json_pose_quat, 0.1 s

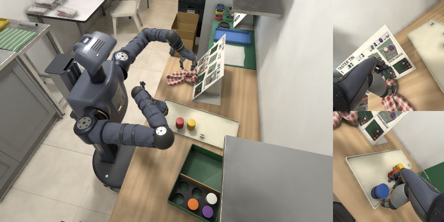R 328 42 83, 2 -7 -100, 97 23 0, 37, tips 15 11 125, 15 82 126, 6 43 74, -10 41 66, -21 39 60. L 450 330 205, 0 0 -100, -100 0 0, 40, tips 15 -19 124, 21 -74 125, 4 -75 125, -12 -75 122, -28 -77 109. Base. Camera 470 -594 1002, -10 58 -81, 99 16 0
{"right": {"position": [0.328, 0.042, 0.083], "rotation": [0.028, 0.619, 0.785, -0.022], "gripper": 0.037, "thumb": [0.015, 0.011, 0.125], "index": [0.015, 0.082, 0.126], "middle": [0.006, 0.043, 0.074], "ring": [-0.010, 0.041, 0.066], "little": [-0.021, 0.039, 0.060]}, "left": {"position": [0.450, 0.330, 0.205], "rotation": [0.000, 0.707, -0.707, 0.000], "gripper": 0.040, "thumb": [0.015, -0.019, 0.124], "index": [0.021, -0.074, 0.125], "middle": [0.004, -0.075, 0.125], "ring": [-0.012, -0.075, 0.122], "little": [-0.028, -0.077, 0.109]}, "base": [0.000, 0.000, 0.000]}

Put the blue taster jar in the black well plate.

{"right": {"position": [0.328, 0.042, 0.064], "rotation": [0.027, 0.619, 0.784, -0.022], "gripper": 0.038, "thumb": [0.015, 0.010, 0.125], "index": [0.015, 0.083, 0.126], "little": [-0.022, 0.039, 0.059]}, "left": {"index": [0.021, -0.075, 0.125], "middle": [0.004, -0.074, 0.125], "little": [-0.027, -0.077, 0.109]}}
